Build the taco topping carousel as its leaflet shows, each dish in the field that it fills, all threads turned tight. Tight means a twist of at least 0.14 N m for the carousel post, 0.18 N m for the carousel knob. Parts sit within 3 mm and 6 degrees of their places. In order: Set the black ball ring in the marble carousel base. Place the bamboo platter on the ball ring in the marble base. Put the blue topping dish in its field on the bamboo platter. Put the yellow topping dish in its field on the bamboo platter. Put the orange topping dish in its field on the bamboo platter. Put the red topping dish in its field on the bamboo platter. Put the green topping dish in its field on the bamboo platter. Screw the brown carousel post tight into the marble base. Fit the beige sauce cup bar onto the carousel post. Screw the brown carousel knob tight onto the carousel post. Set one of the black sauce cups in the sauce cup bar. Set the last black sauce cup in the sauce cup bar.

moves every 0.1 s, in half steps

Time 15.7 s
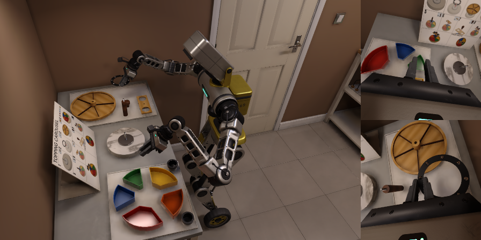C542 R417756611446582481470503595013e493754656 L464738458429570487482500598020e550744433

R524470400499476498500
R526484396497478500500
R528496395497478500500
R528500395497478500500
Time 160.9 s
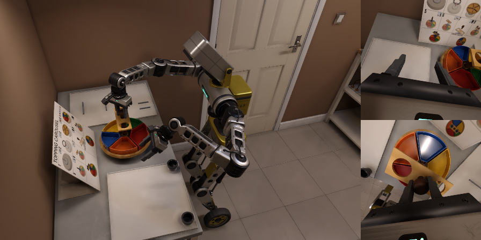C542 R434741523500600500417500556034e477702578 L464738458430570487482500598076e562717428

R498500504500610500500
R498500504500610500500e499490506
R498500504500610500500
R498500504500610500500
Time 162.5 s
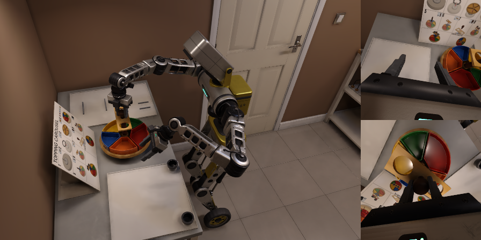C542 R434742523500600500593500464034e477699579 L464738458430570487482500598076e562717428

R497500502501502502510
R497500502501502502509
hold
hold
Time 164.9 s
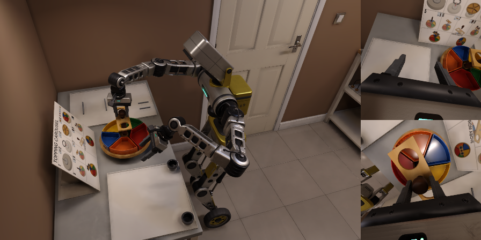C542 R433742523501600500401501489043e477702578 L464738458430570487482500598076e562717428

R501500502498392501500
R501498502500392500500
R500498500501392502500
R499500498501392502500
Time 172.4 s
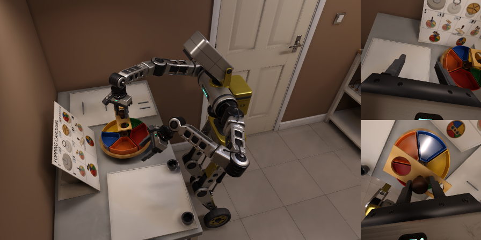C542 R433742523500600500406500533043e476702579 L464738458430570487482500598076e562717428

R500502500500392500500
R500500500500392500500
R500500500500392500500
R500500500500392500500
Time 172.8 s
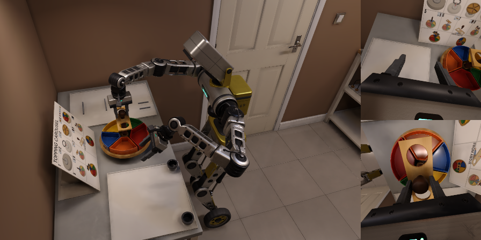C542 R433742523500600500412500453043e476703579 L464738458430570487482500598076e562717428

R500500500500392500500
R500500500500392500500
R500500500500392500500
R500500500500392500500
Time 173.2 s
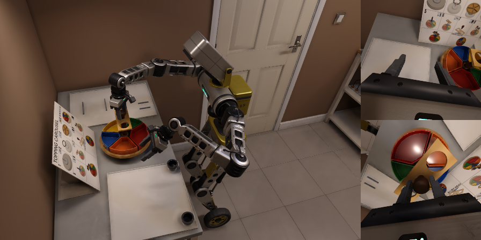C542 R433742523500600500475500403043e476703579 L464738458430570487482500598076e562717428

R500500500500392500500
R500500500501392502500
R500500500501392502500
R500500500500420500500
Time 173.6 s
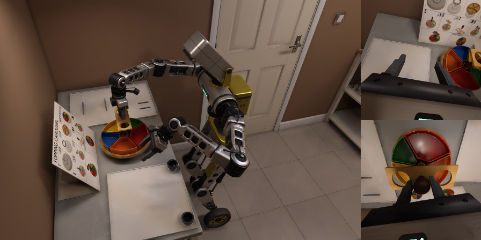C542 R433742523499600500555501416043e476703579 L464738458430570487482500598076e562717428

R500500500500466500500
hold
R500500500500500500460
R500500500500500500460
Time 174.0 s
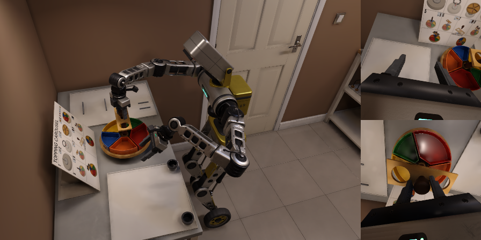C542 R433742523499600500567500426040e476704579 L464738458430570487482500598076e562717428

R500500500500500500460
R498500504
hold
R498500504502530499500
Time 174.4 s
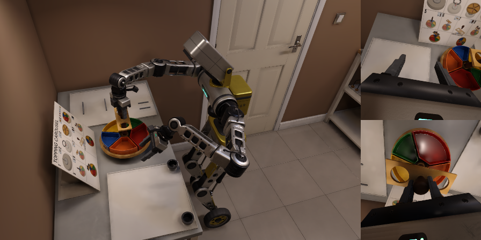C542 R434742523500600500567500426034e476704579 L464738458430570487482500598076e562717428

R498500504500572500500
R498500504500598500500
R498500504500604500500
R498500504500606500500
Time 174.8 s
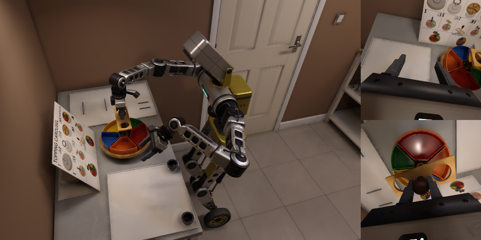C542 R434742523500600500509500400034e476703579 L464738458430570487482500598076e562717428

R498500504500606500500
R498500504500606500500
R498500504500606500500
R498500504500606500500
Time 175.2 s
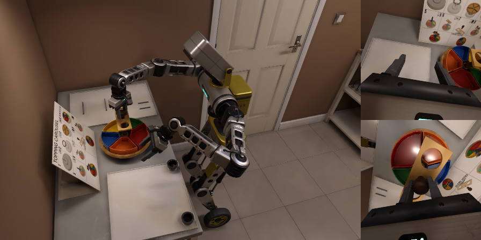C542 R434742523500600500435500424034e476703579 L464738458430570487482500598076e562717428

R498500504500606500500
R498500504500606500500
R498500504500606500500
R498500504500606500500
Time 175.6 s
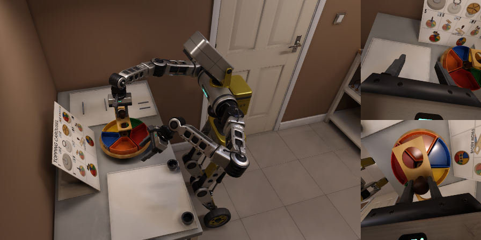C542 R434742523500600500400500493034e476703579 L464738458430570487482500598076e562717428

R498500504500606500500
R498500504500606500500
R498500504500606500500
R498500504500608500500
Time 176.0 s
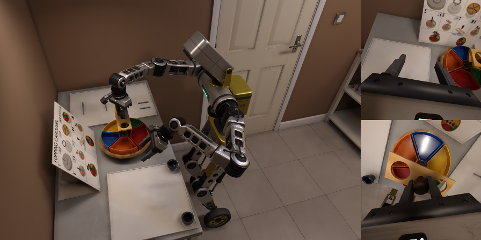C542 R434742523500600500425500566034e476703579 L464738458430570487482500598076e562717428

R498500504500608500500
R498500504500606500500
R498500504500606500500
R497500502500608500500
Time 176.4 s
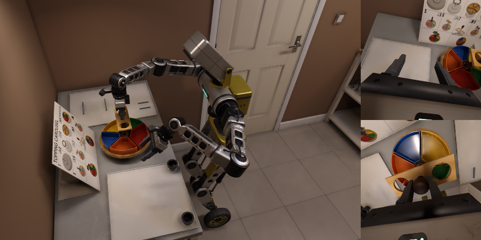C542 R434742523500600500494500600035e476702580 L464738458430570487482500598076e562717428

R495500504500608500500
R498500504500608500500e501490502
R500500503500610500500
R500500503500610500500
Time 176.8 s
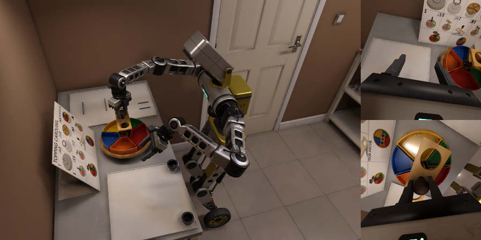C542 R434742523499600500568501573036e477701580 L464738458430570487482500598076e562717428

R500500503500606500500
R498500501500578500500
R500500500500536500500
R500500497500510500500
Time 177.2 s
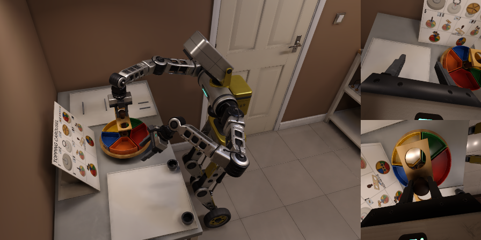C542 R434742524499600500596501527034e477700580 L464738458430570487482500598076e562717428

R499500498
hold
hold
R499500498500502500517
hold
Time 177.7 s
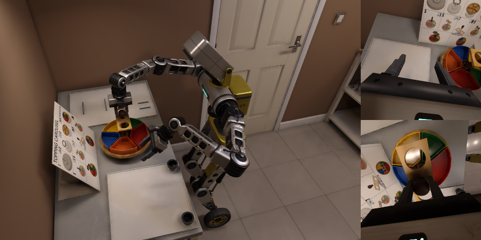C542 R433742523499600500596501526052e477700580 L464738458430570487482500598076e562717428

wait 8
R502500499
hold
hold
R500498500 L501502502
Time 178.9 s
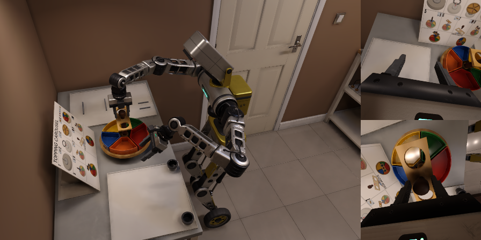C542 R434742523499600500597501526051e477700580 L464738458430570487482500598076e562717428

R500490500 L509510505500506500500
R500480500 L519520511500512497500
R502462499 L530532520501520494500
R501448502 L539544528501528492500
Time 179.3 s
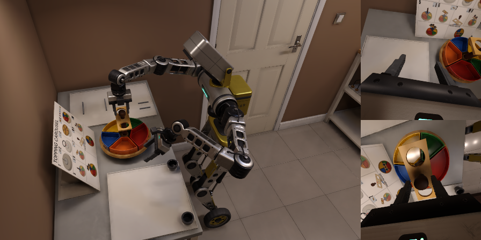C542 R434736523499600500597501526051e479699577 L469744462431572496494500600076e566718427

R506446508503494500500 L545548529500534490500
R512452516506488501500 L544546527500536490500
R518460527507482502500 L542544528500536490500
R522468536511476504500 L542544528498536491500
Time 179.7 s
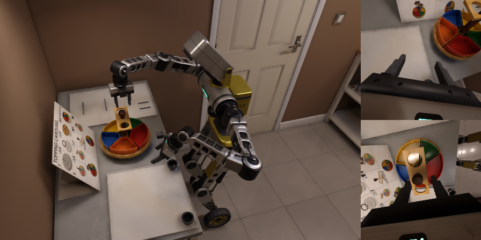C542 R437726528498600504593501536051e481693578 L479754468437577514521500598076e576721427

R526476540512474506500 L541542527497536490500
R527480538512472506500 L541542524497536490500
R527480538512472506500e501468547 L540542522497536490500
R528480539512472506500e509462548 L540540522495536491500
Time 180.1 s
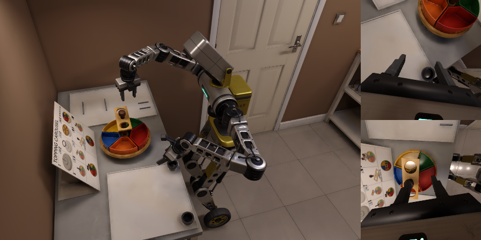C542 R443721536490599513583501556051e479686590 L488763473449581528547500588076e581722428

R527480542510472507500e511460550 L537538522494534492500
R523480543510472507500e516460551 L537538522494534492500
R519482544510472507500e521460547 L536540520497528492500
R516482543510470510500e521464547 L535544519498520494500
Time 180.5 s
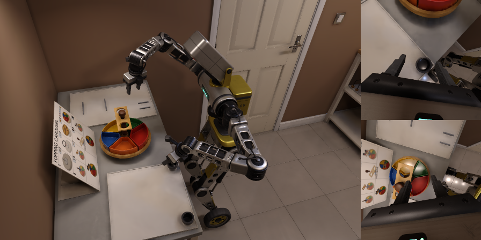C542 R448717546481597517569501573051e483677601 L496772478461585535566499575076e583723428

R510480543510470510500e517474548 L525536516498510497500
R504482545509472508500e512484549 L516526511
R499484544507472510500 L505514504
R495482539507472512500 L501506502500500500500
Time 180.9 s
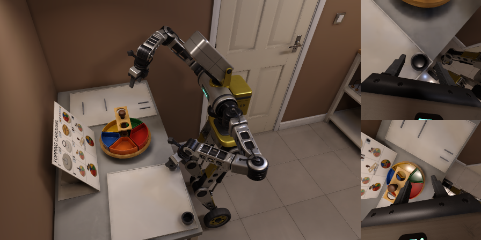C542 R448713556469593518550500586051e486673613 L499777480462586536568500573076e584723428

R492484536507472512500
R490486536507472512500 L500500500
R485486537506472511500
R484484535504472512500
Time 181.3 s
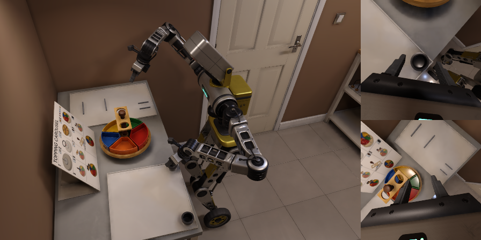C542 R445710564457589514530500595051e488673623 L499777480462586536568500573076e584723428

R481486535504472515500
R480486536503472513500
R477484538503472513500
R472484539503472513500
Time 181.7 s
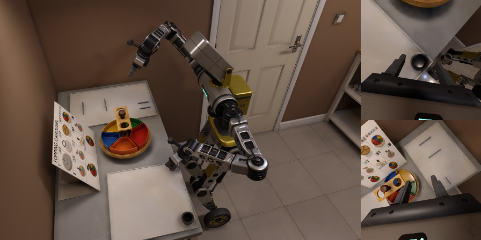C542 R441706572445584505508500600051e490676635 L499777480462586536568500573076e584723428

R471486540501472514500
R469486542500470513500
R469486542500470513500
R469490539498472514500
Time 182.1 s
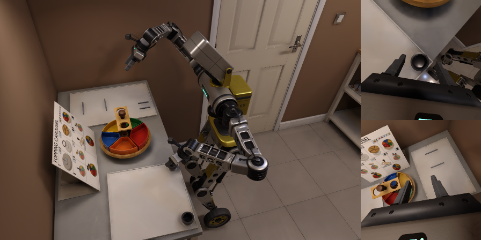C542 R434703581437578491486500599051e492683648 L499777480462586536568500573076e584723428

R471496538498472514500
R474502535497472512500
R473512534496474511500
R474526532496478511500
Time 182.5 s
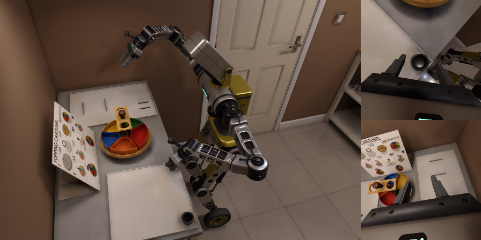C542 R428705589434571476466500594051e496692659 L499777480462586536568500573076e584723428

R477554533498486507500
R480578530
R489596519
R496604505
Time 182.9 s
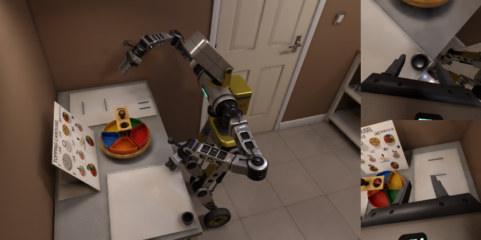C542 R424723594434570473462500592051e498703667 L499777480462586536568500573076e584723428

R500592500
R500570500
R501548502
R500528500e502504503
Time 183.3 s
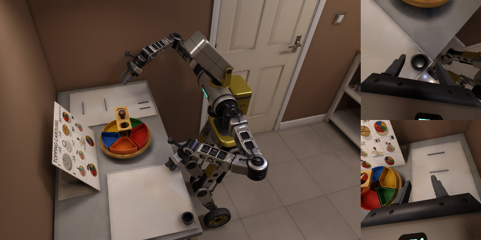C542 R424737594434570473462500592051e499709669 L499777480462586535568500573076e584723428

R500512500e503494500
Re503494500
hold
hold
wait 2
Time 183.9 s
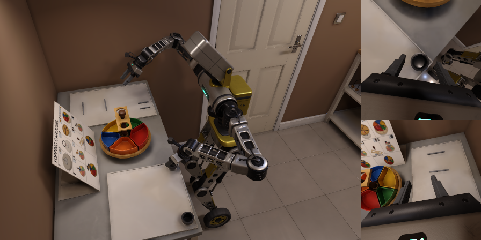C542 R424738594434570473462500592051e500708669 L499777480462586536568500573076e584723428

hold
L497514502
L495530506
L495534506
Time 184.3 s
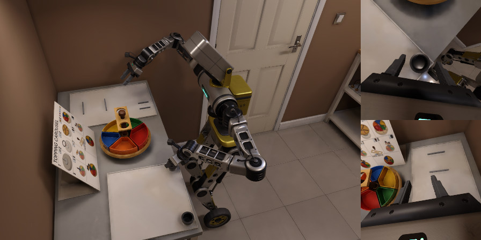C542 R424738594434570473462500592051e500708669 L498781481462586536568500573076e583724428

L495530504
L498518501
hold
hold
L500500500500500500460
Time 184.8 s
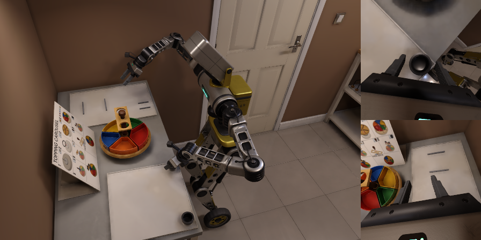C542 R424738594434570473462500592051e500708669 L498784481462586536568500573076e581724428

L500500500500500500460
L500500500500500500460
L500500500500500500490
L500498500500500500490
L500498500500500500490
hold
L500500500
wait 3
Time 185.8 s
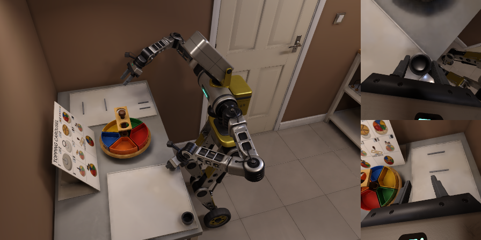C542 R424738594434570473462500592051e500708669 L498784481462586535568500573055e581724428

L500486500
L497470502
L483450513
L468434527500502500500
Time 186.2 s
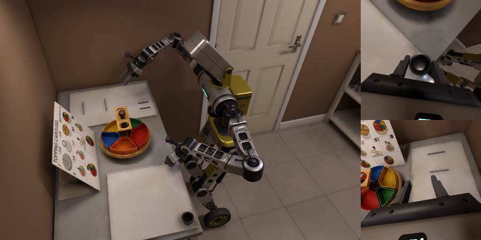C542 R424738594434570473462500592051e500708669 L495776483462586536568500573055e580724428

L452428539500504500500
Re501500502 L441426548500506500500e406480499
L436428552500506500500
L436428552498504501500
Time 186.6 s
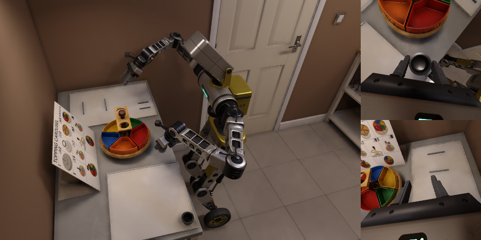C542 R424738594434570473462500593051e500708669 L483760494464586537571500570055e561720428

L436430552500504500500
L436430552500506500500
L436430552501506502500
L436428552501504502500
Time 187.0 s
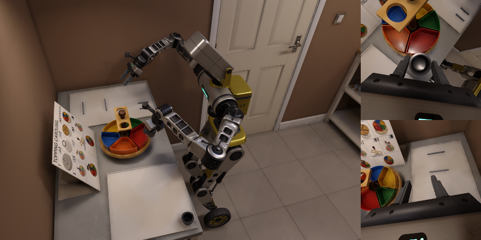C542 R424738594434570473462500593051e500708669 L468744505466586538574500567055e540714434

L436430552498504501500
L436430552498506501500e430456554
L436428552501506502500e437456559
L438428550501504502500
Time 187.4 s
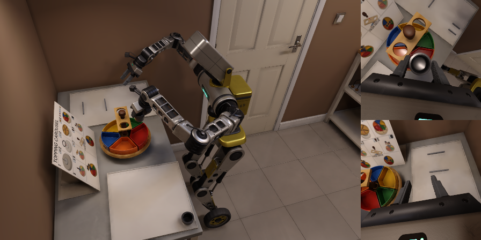C542 R424738594434570473462500593051e500708669 L454728517468586540577500564055e523704446

L438430550501504502500
L436430552500504503500
L436430552498504501500
L436430552500504500500
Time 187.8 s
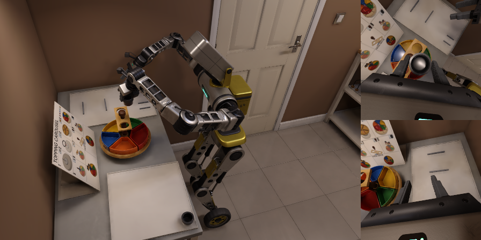C542 R424738594434570473462500593051e500708669 L440712529469586541579500561055e511696464

L440438546501504502500
L448454540
L460488531500500503500
L472524519
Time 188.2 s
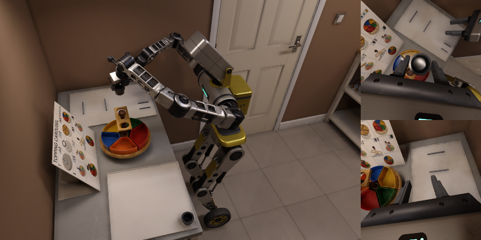C542 R424738594434570473462500593051e500708669 L430706537470586541581500559055e505691484

L483564508
L494592502
L499600498
L502590499
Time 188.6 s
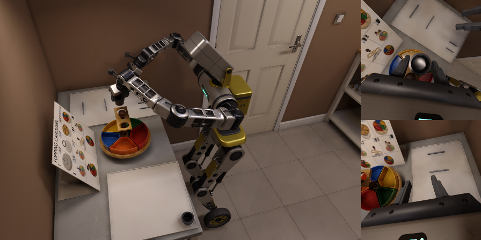C542 R424738594434570473462500592051e500708669 L429726538469586541580500560055e503700478

L502564499
L500538500
L500518500
L500504500500502500500
